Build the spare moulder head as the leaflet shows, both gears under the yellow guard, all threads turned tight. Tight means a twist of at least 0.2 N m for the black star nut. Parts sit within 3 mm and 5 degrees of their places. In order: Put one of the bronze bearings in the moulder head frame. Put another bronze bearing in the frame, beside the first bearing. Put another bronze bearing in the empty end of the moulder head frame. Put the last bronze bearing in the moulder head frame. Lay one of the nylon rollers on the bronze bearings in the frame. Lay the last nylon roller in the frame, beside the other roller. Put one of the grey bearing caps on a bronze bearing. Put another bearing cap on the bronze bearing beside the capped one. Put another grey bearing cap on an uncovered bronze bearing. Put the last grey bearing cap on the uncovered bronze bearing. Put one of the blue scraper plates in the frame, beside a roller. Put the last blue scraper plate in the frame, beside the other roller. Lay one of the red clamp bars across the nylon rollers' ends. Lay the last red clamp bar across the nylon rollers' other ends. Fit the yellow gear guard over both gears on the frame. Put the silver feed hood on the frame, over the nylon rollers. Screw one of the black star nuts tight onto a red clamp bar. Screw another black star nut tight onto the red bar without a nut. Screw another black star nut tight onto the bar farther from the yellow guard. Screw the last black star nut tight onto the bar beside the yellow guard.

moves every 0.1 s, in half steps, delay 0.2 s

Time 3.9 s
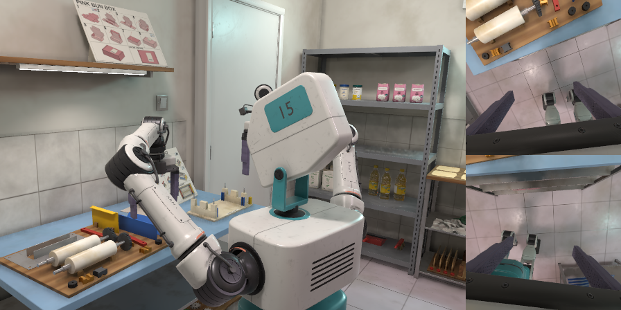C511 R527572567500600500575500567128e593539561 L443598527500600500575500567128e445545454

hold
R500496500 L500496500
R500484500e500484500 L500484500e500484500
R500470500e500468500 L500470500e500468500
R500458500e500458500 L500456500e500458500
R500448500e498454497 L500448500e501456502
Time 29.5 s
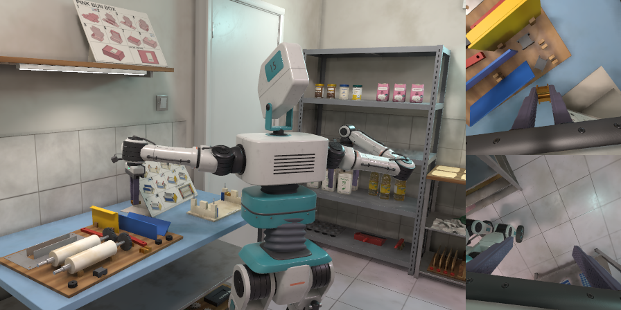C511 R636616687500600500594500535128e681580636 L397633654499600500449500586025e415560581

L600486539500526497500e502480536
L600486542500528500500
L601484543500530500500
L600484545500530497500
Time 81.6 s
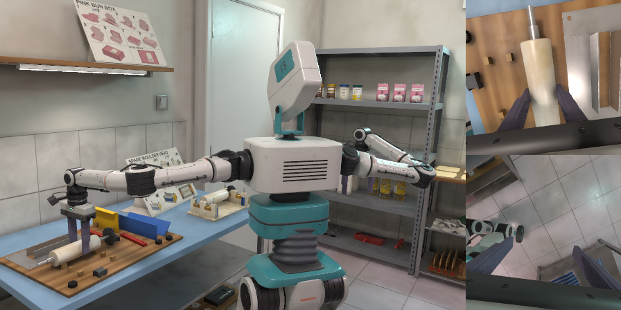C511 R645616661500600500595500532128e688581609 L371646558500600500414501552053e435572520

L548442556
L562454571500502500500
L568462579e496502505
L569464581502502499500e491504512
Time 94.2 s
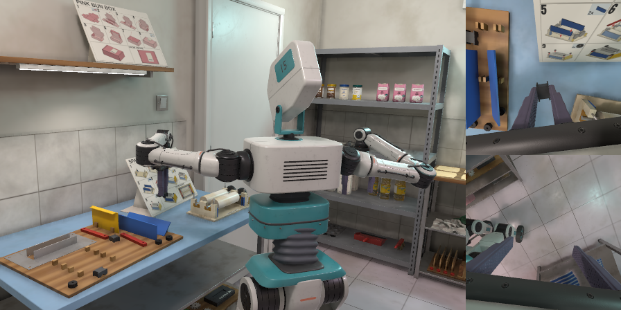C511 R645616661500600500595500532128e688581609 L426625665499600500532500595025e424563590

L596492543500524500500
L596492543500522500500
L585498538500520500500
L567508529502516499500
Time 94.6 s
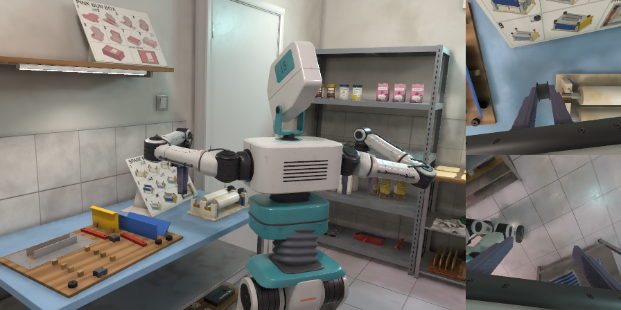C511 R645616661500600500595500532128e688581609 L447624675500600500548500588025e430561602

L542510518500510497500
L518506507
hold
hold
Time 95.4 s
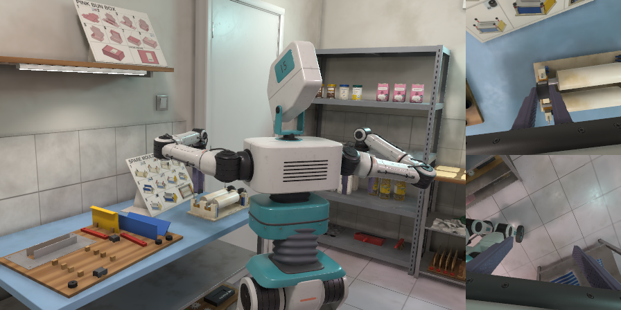C511 R645616661500600500595500532128e688581609 L463625682500600500558500581025e436562612

L500538500501500502500
L499538498
L498530501
L498520501
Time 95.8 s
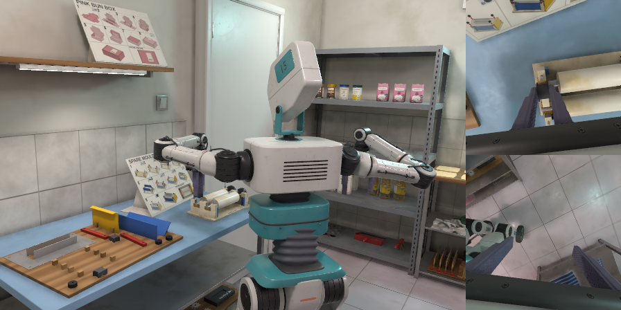C511 R645616661500600500595500532128e688581609 L463631682500600500558500581025e436564612

L500512500
L499510498
L499512498
L500510500
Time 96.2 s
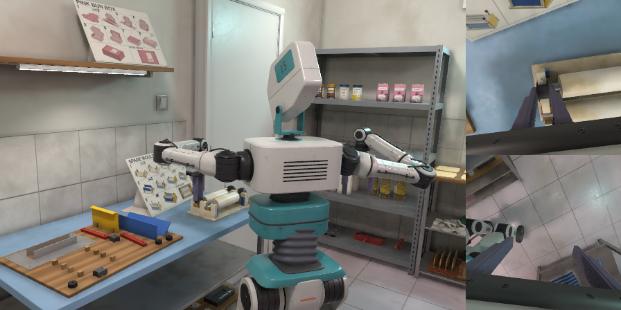C511 R645616661500600500595500532128e688581609 L463637682500600500558500581025e435567611

hold
hold
L500502500500500500510
L500502500500500500508
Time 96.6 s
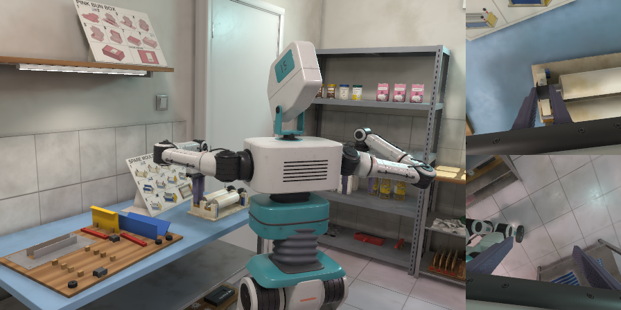C511 R645616661500600500595500532128e688581609 L462638682500600500558500581025e435567612

hold
hold
L500496500
L500474500
L496450498
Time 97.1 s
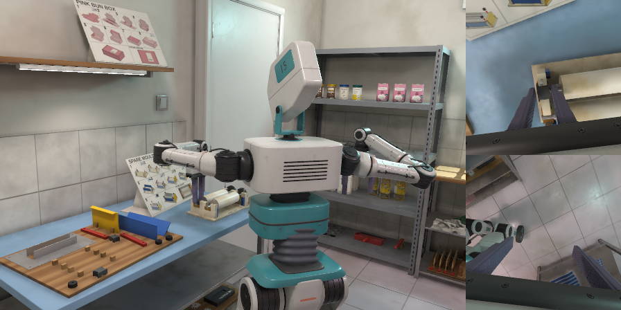C511 R645616661500600500595500532128e688581609 L462638682500600500558500581033e435567612

L481440489
L464446480
L443466468
L426486459
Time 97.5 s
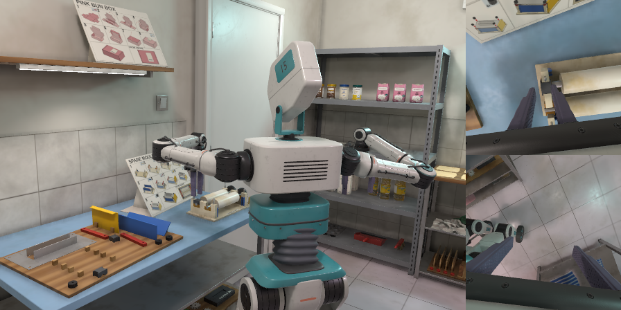C511 R645616661500600500595500532128e688581609 L460628680500600500558500581033e434564610

L414498453500498500500
L408504449e470496438
L407506448
L407504448500498500500
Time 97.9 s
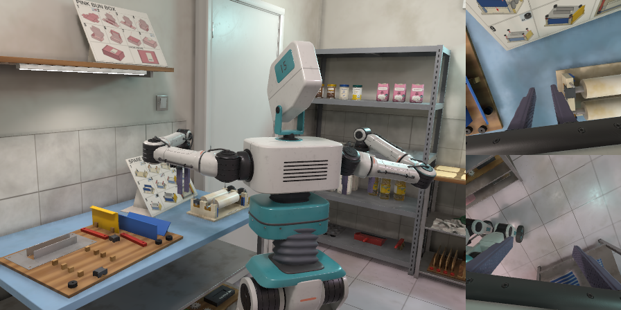C511 R645616661500600500595500532128e688581609 L443625671500600501558500582033e428563599

L407506448
L407506448
L407506448
L407504448498498501500
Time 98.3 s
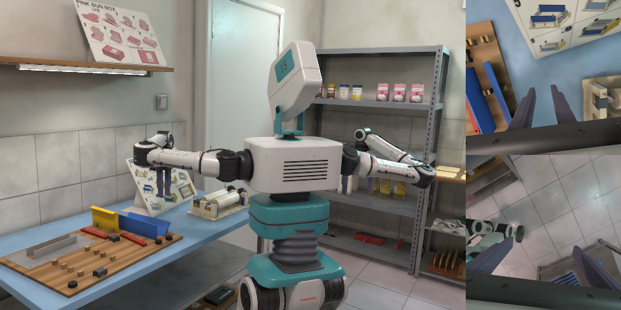C511 R645616661500600500595500532128e688581609 L420627658500600501557499582033e422564583

L407504448
L408504449
L408504449
L407504448
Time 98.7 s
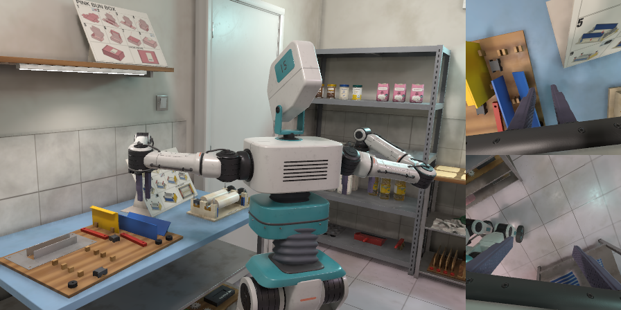C511 R645616661500600500595500532128e688581609 L403628648500600500556500583033e421565576

L410506448500498500500
L414506450
L427504460
L445502471
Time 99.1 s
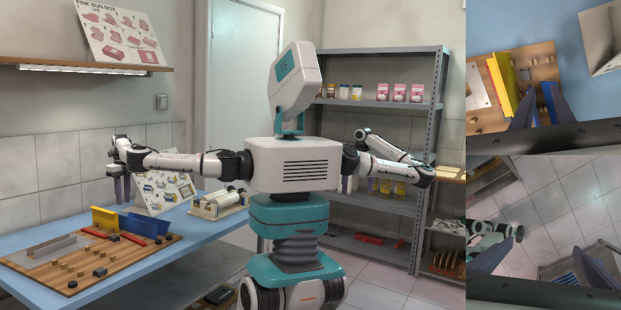C511 R645616661500600500595500532128e688581609 L383629637501600500556499583033e420566572

L471500485
hold
hold
hold
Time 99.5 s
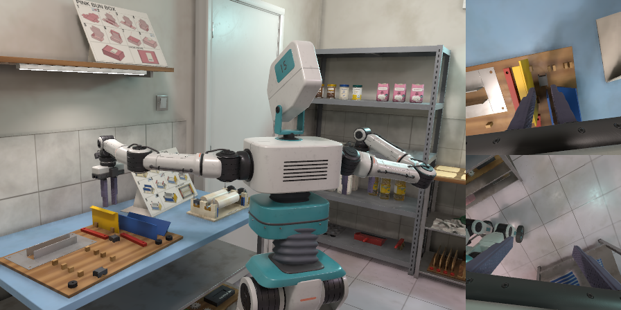C511 R645616661500600500595500532128e688581609 L373629631501600500556499583033e421566573

L498500501498498501497
L498502501
hold
L500504500
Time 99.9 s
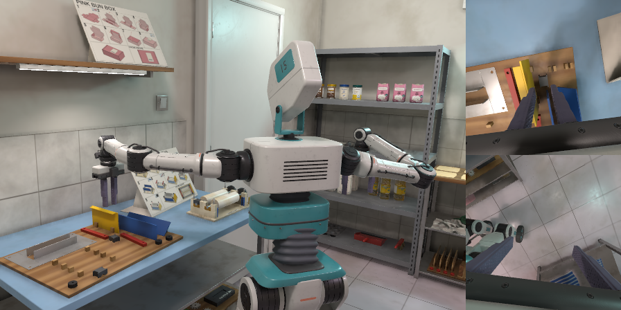C511 R645616661500600500595500532128e688581609 L373629631500600500555500583033e421566573

L500510500
L500520500
L500538500
L500554500e499510498
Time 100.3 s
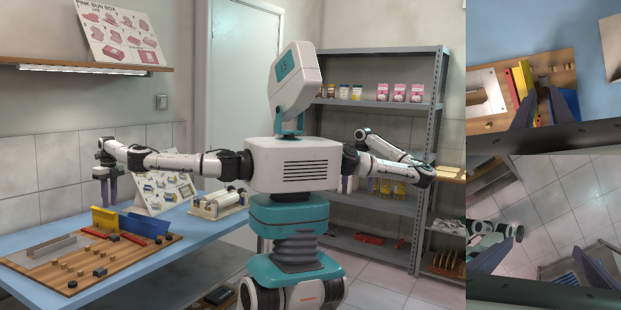C511 R645616661500600500595500532128e688581609 L373631632500600500555500584030e421566574

L500562500e500510500
L501562502
L501556502
L498546501
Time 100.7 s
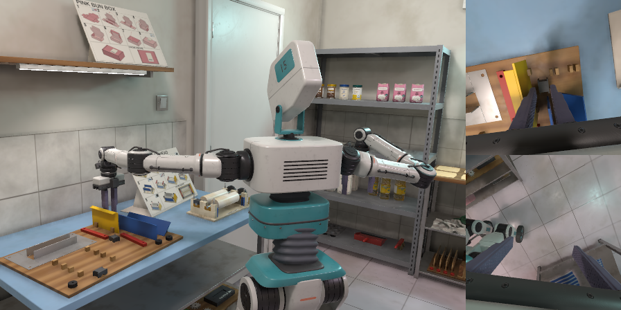C511 R645616661500600500595500532128e688581609 L373642631500600499555500584030e421568574

L500528500
hold
hold
hold
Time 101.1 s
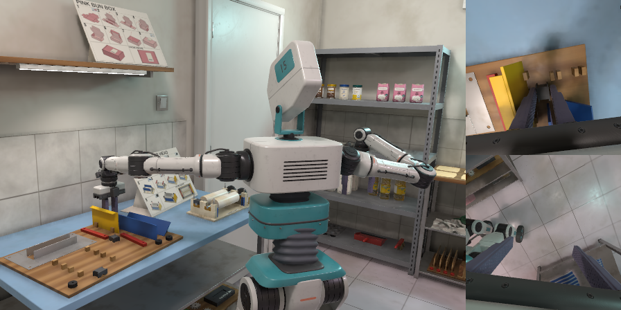C511 R645616661500600500595500532128e688581609 L373651632500600500555500584030e421571575

L497498500500500500470
hold
L500500500
hold
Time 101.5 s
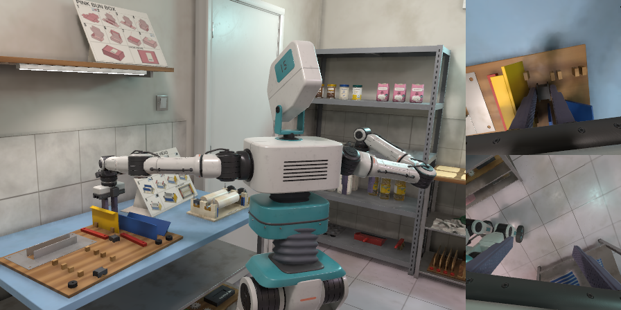C511 R645616661500600500595500532128e688581609 L373650632500600500555500584030e421571575

hold
hold
L500496500
L500476500
L500452500
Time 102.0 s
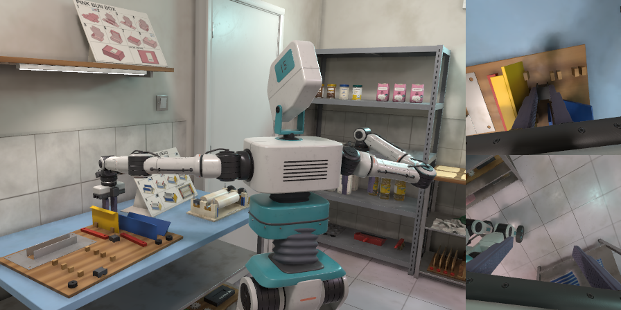C511 R645616661500600500595500532128e688581609 L373650632500600500555500584025e421571575

L501438502
L501434502
L500436500
L503436500
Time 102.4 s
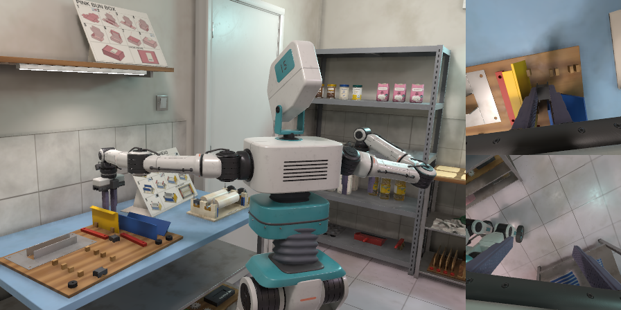C511 R645616661500600500595500532128e688581609 L373638632500600500555500584025e421568574

L511434504
L526438511
L547454519500500500500
L568474526
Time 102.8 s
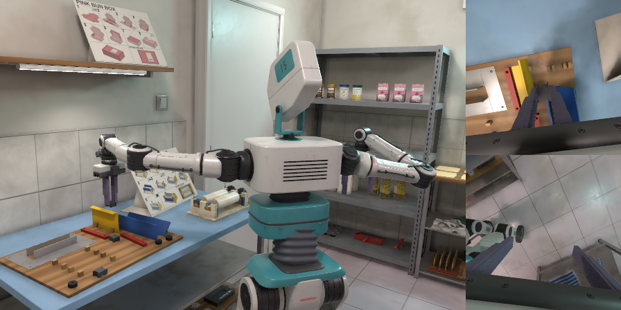C511 R645616661500600500595500532128e688581609 L375626632500600500555500584025e421565573

L584492531
L595502535
L600504539500502497500
L600504539e502492509
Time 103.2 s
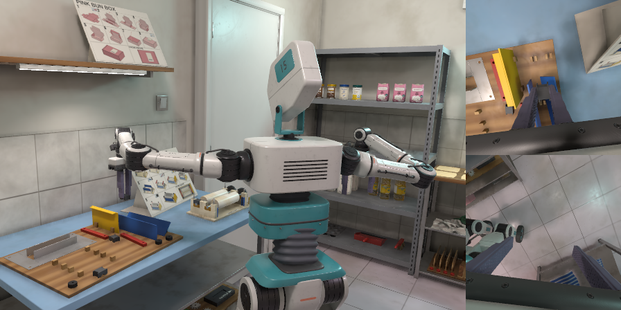C511 R645616661500600500595500532128e688581609 L390621638499600500555501584025e420564570

L600506539e502490516
L600504539500502500500e502498526
L600504539e503500530
L599504537
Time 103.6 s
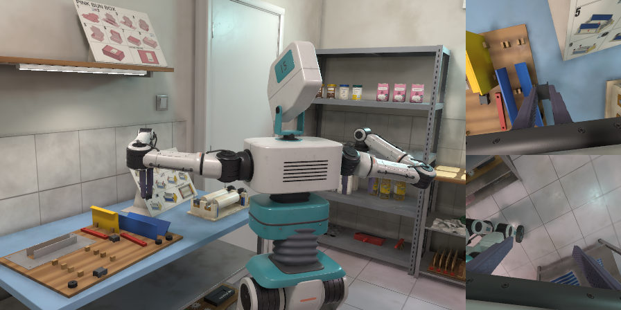C511 R645616661500600500595500532128e688581609 L415622648499600500556501583025e421563573

L598504539500502497500
L599504540
L600504539
L599504537500502500500
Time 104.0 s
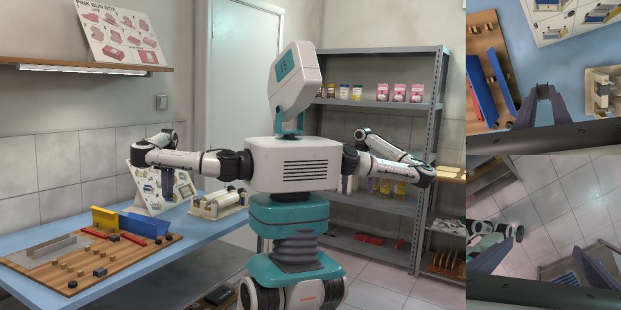C511 R645616661500600500595500532128e688581608 L434623655500600500557500582025e422563580

L599504537e521492560
L600504539e526488563
L598504539502502499500
L592504538
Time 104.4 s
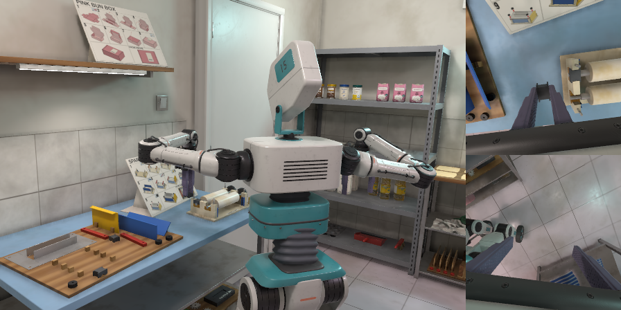C511 R645616661500600500595500532128e688581609 L458624664499600500558501582025e427561597

L577504532
L558502523
L531500511
hold
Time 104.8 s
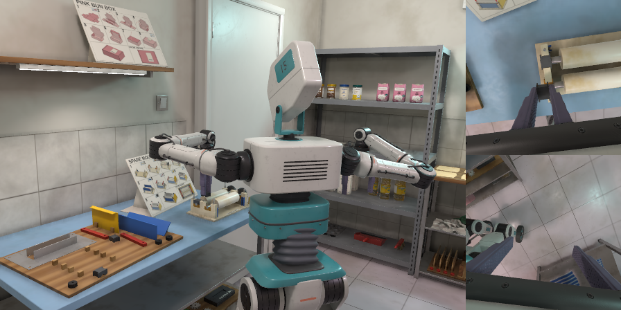C511 R645616661500600500595500532128e688581609 L474625671499600500558500581025e432561607

L500500500499502498500
hold
L500498500500500500500
hold
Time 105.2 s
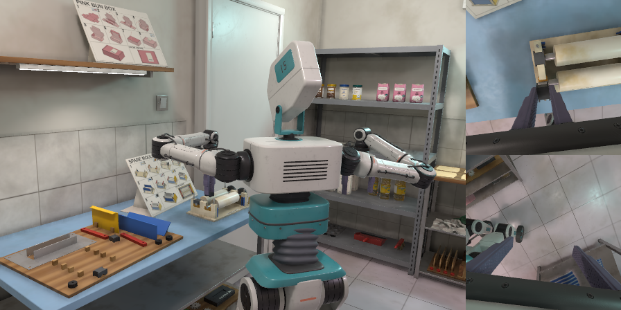C511 R645616661500600500595500532128e688581609 L476625672500600500559500581025e434561609

hold
L498510501
L498520501
L499532498
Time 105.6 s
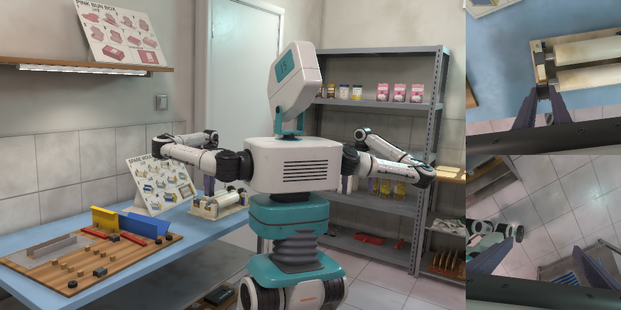C511 R645616661500600500595500532128e688581609 L476626672500600500559500581025e434561609

L499538498
L500538500
L500532500
L500520500
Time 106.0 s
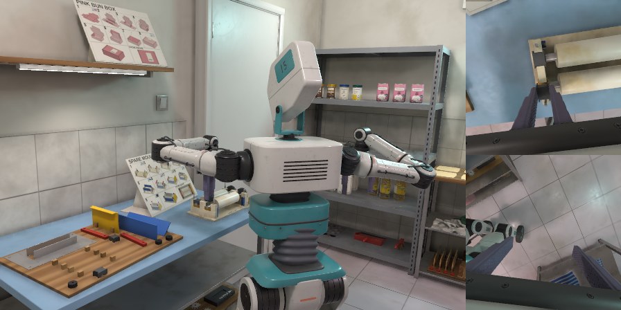C511 R645616661500600500595500532128e688581609 L476633672500600500559500581025e434564609

L499512498
L500512500
L500514500
L500510500
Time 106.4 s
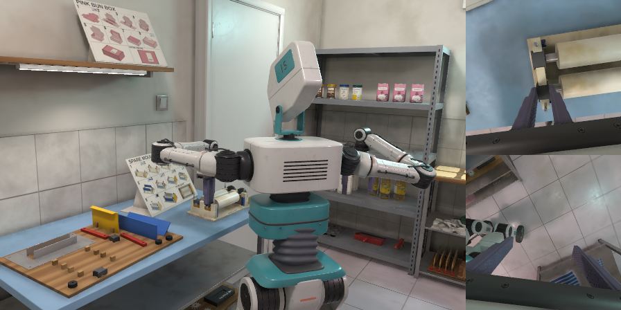C511 R645616661500600500595500532128e688581609 L476637672500600500559500581025e434566609

hold
hold
L499504498500498500521
hold
L499504498500500500500
